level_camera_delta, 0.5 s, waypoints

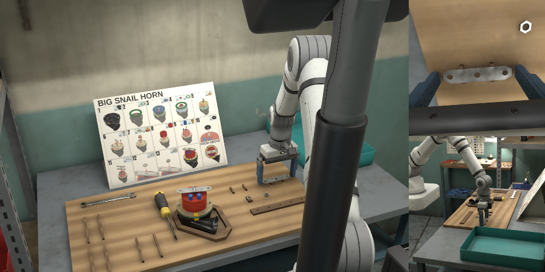R 227 807 1141, 0 100 -1, -94 -1 -34, 110. Base. Camera 1704, -1 50 87, 100 1 0

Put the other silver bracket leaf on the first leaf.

R500500501500500500496
